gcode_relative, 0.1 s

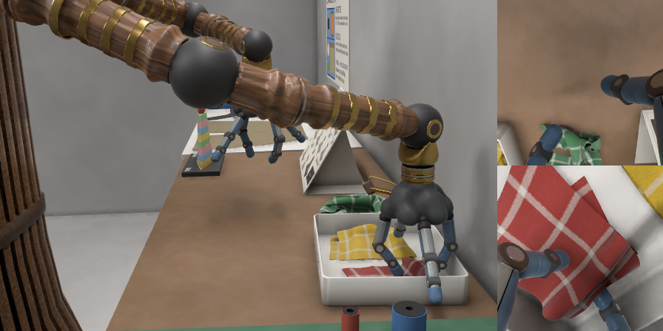R 843 -195 33, 0 0 -100, 100 1 0, 40, tips 0 -30 179, 146 0 157, 0 30 179, -146 0 158. L 540 247 164, 1 -1 -100, -65 76 -1, 70, tips 0 45 179, 146 0 158, 0 -45 179, -146 0 157. Base. Camera 589 -1220 522, -5 97 -26, 100 5 -4

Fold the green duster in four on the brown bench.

T1 G91 G1 X-0.1 Y-0.1 Z4.5 A0.0 B0.0 C0.0 S39.7
T2 G91 G1 X0.0 Y0.0 Z0.0 A0.0 B0.0 C0.0 S70.2
